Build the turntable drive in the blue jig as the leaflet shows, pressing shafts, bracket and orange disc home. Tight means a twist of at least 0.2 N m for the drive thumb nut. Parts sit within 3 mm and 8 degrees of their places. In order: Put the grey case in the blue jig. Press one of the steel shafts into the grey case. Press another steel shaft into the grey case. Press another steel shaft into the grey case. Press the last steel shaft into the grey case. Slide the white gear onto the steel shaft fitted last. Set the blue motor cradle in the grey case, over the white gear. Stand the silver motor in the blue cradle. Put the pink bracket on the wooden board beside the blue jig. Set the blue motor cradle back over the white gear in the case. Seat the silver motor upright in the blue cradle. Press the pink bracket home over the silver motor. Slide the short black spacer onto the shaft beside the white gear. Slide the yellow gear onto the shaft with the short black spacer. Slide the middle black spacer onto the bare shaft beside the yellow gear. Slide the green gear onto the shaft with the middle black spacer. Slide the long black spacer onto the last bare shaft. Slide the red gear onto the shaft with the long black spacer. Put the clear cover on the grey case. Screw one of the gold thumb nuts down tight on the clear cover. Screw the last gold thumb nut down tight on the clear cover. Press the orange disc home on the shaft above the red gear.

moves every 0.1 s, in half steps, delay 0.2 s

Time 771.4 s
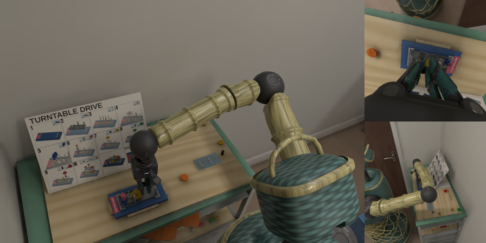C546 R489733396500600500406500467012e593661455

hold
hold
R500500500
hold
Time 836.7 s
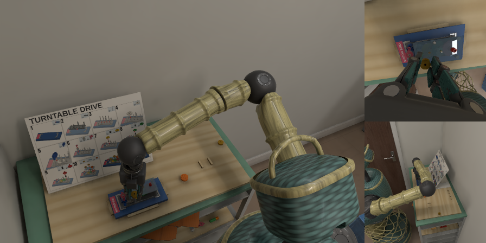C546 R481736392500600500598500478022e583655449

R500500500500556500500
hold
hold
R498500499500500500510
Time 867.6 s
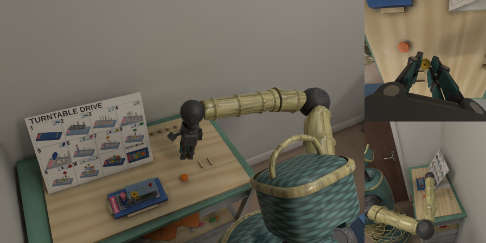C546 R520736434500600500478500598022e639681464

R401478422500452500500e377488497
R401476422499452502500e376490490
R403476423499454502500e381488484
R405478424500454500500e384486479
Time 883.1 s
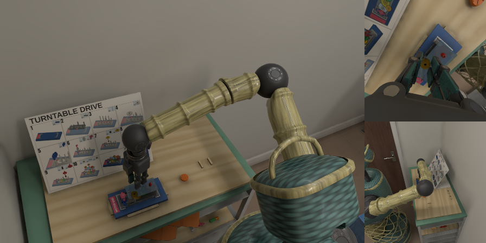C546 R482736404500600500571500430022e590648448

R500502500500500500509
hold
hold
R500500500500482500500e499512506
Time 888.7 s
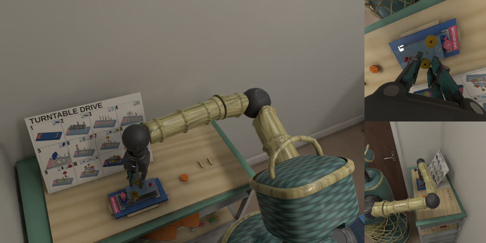C546 R482736405500600500411500546022e589683460

R500502500498604499500e503474495
R500502500498604499500e503476495
R500502500500604500500e501474494
R501502498500604500500e499474493
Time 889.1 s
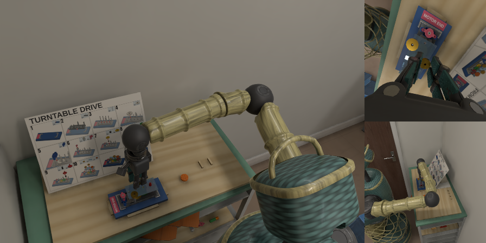C546 R482736405500600500469500595022e589677459

R500502500500604500500e502470492
R500502500500606500500e500470491
R500502500500606500500
R498502499498604499500e501466489
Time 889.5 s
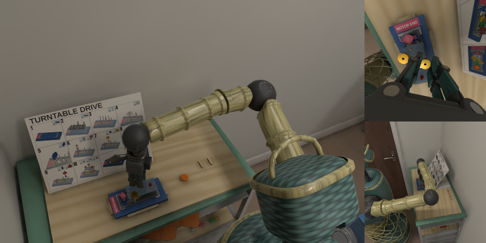C546 R482736405500600500545500589022e590671457

R498504499500604500500e498472490
R500504500500604500500e499468488
R498504499501604498500e499462486
R498504499501608498500e498458483
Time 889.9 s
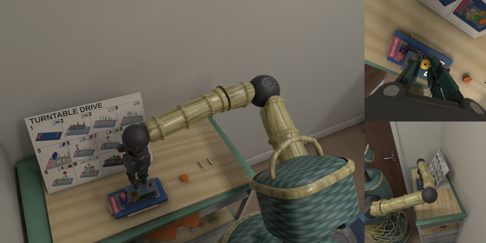C546 R482736405500600500594500533022e590663455

R498504499500610500500e498458483
R498504499500610500500e499458481
R500504500500604500500e498456478
R500504500500568500500
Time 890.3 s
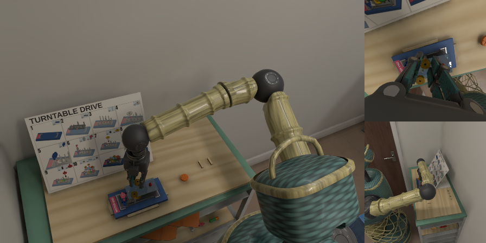C546 R482736404500600500593500464022e590654451

R498504499500526500500
hold
hold
R500500500500500500500
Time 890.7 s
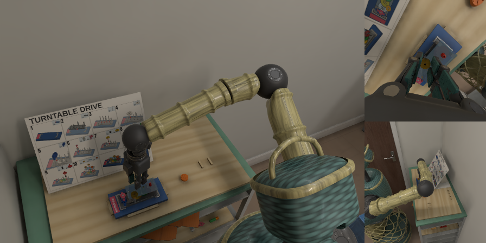C546 R482736404500600500571500430022e590650449

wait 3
R498500499500500500510
R498502499500500500509
hold
R500502500
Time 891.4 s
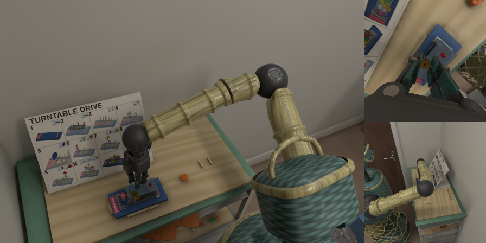C546 R482736404500600500571500430032e590649449

R500500500500498500500
R500500500500466500500e501514507
R500500500500424500500e500534516
R500500500500398500500e500546521
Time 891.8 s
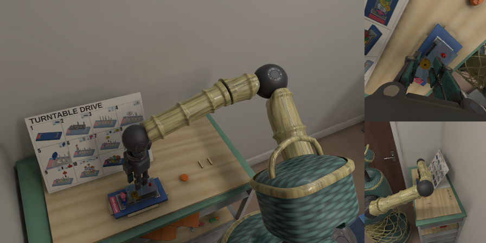C546 R482736404500600500573500432032e590650449

R500500500500390500500e499548520
R500500500500390500500e498544517
R501500498500394500500e499540515
R500500500500396500500e497538514
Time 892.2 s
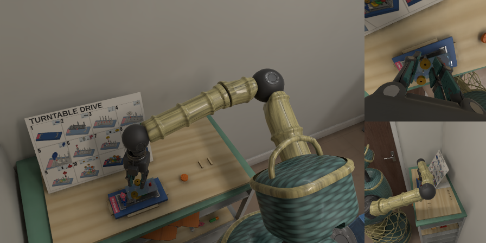C546 R482736405500600500600500510032e590660454

R498500499500396500500e498536512
R498502499500396500500e496536512
R500500500502396501500e497534510
R500500500502396501500e500530509
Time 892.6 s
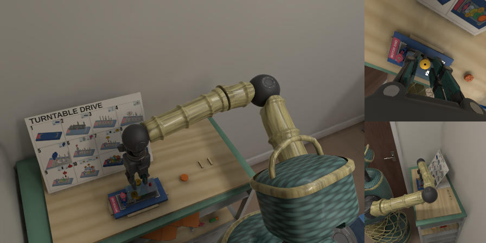C546 R482736404500600500565500576032e590668456

R501500498500394500500e498532508
R500500500500396500500e498532508
R500500500500396500500e498532508
R500500500500394500500e499526506
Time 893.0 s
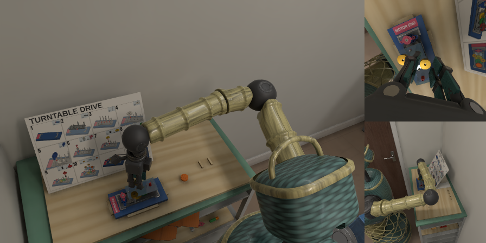C546 R482736405500600500493500600032e590675458

R500500500500394500500e497526505
R501500498500396500500e497528505
R501500498500396500500e494528503
R498500499502396501500e498522504
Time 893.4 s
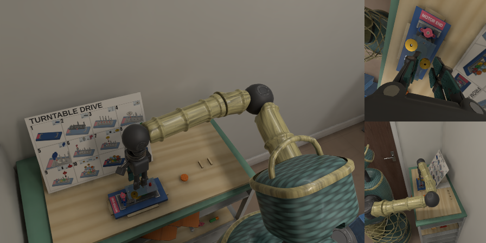C546 R482736405500600500431500573032e589681459

R500500500502396501500e496522503
R500500500500396500500e498522504
R500500500500396500500e496522503
R500500500500396500500e496524503
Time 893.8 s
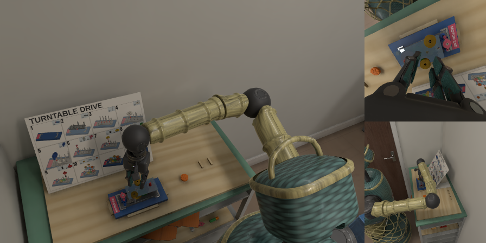C546 R483736405500600500400500495032e588686460

R500500500500394500500e495524502
R500500500500394500500e495522502
R501500498500396500500e499516502
R499500497500396500500e497516501
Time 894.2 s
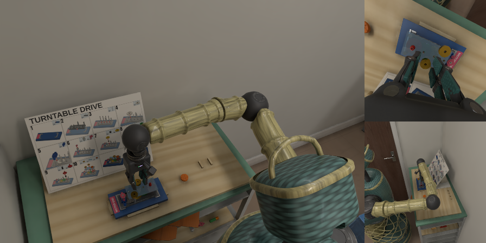C546 R483736405500600500426500433032e588691461

R500500500500394500500e497518501
R500498500500394500500e499516502
R500500500500418500500
R498500499500460500500
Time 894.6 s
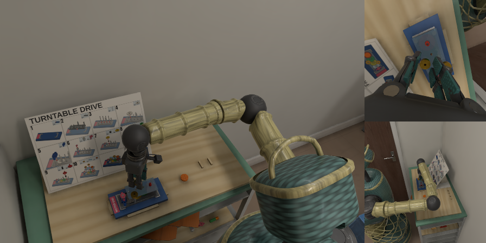C546 R483736405500600500494500400032e587694461

hold
hold
R500500500500500500482
hold
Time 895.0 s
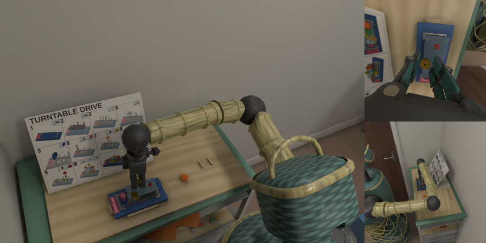C546 R482736405500600500521500402032e587694461

hold
hold
R500500500500508500500e502504501
R500500500500544500500e502500501
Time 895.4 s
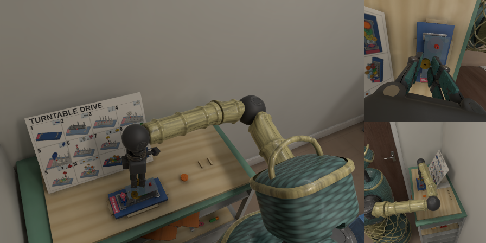C546 R482736405500600500521500402022e587694461

R500500500500582500500e502494501
R500500500500600500500e504484500
R501500498500604500500e503484499
R500500500500604500500e504480497
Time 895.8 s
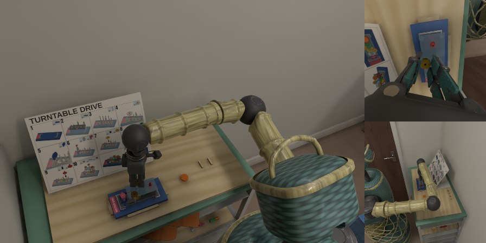C546 R483736405500600500472500404022e587693461

R500500500500604500500e505478498
R500500500500604500500e501484498
R500500500500604500500e499482497
R500500500500606500500e504476497
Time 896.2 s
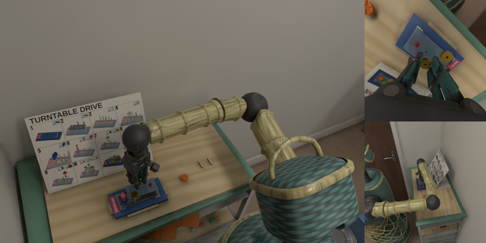C546 R483736404500600500418500443022e588689461

R500500500500606500500e500478496
R500500500500604500500e502476496
R500500500500604500500e502478496
R500500500498606499500
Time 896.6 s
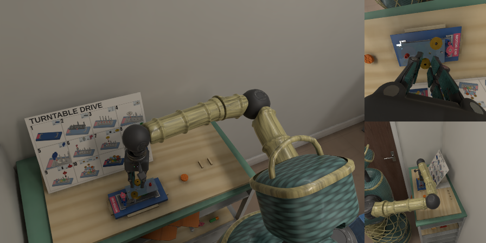C546 R483736405500600500403500526022e589684460

R500500500498606499500e503472495
R500500500501604498500e500476496
R498500499501604498500e500476496
R498502499500604500500e501472494
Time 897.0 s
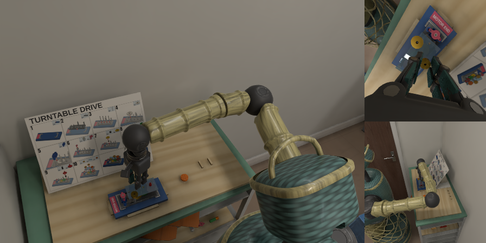C546 R483736405500600500450500586022e589679459

R500502500500606500500e506470494
R500502500500604500500e504472493
R500502500500604500500e502472492
R500502500500606500500e502470492
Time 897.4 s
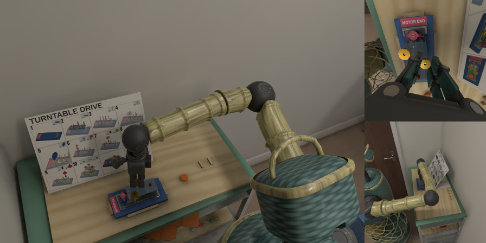C546 R482736404500600500515500599022e590672458

R500502500498606499500e503464490
R500502500500604500500e501466489
R500502500500604500500e501468489
R500502500500604500500e500464487
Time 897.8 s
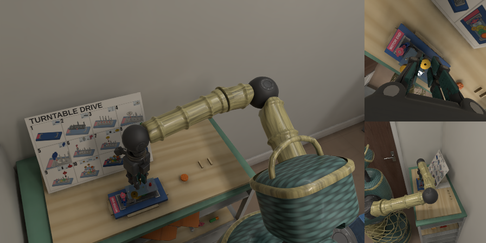C546 R482736404500600500580500560022e590665455

R500502500500604500500e499464486
R500502500501604498500e498460483
R500502500501608498500e497456480
R500502500500608500500e498454478
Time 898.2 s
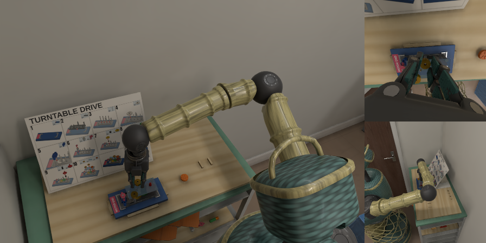C546 R482736404500600500599500487022e590657452

R500502500500576500500
R500502500500534500500
Re498500499
hold
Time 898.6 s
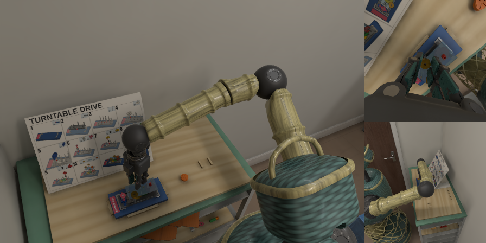C546 R482736404500600500572500431022e590650449

R500500500500500500500
hold
hold
hold
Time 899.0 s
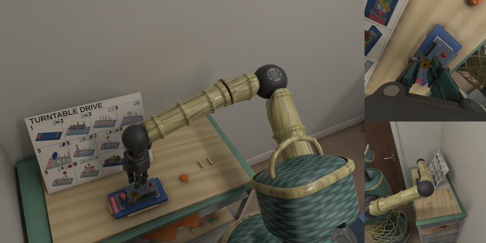C546 R482736404500600500571500429022e590650449

hold
R500500500500498500510
R498502499500498500509
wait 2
R500500500500476500500
R500500500500432500500e500528513
